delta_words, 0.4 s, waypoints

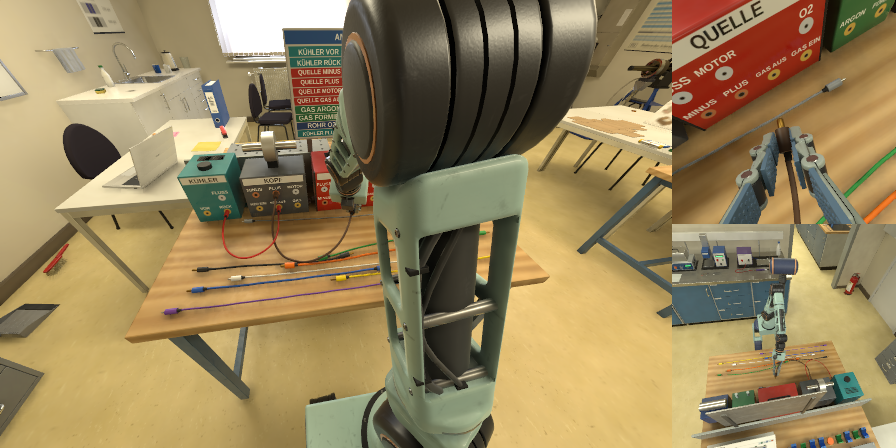R 54 447 591, 12 82 56, 98 -2 -18, 17. Base. Head -9 41. Camera 546, 0 66 75, 100 0 0

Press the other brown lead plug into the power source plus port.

R left 28 down 28 away 24 ccw 16 tipleft 1 close 17 B500500500 E501500
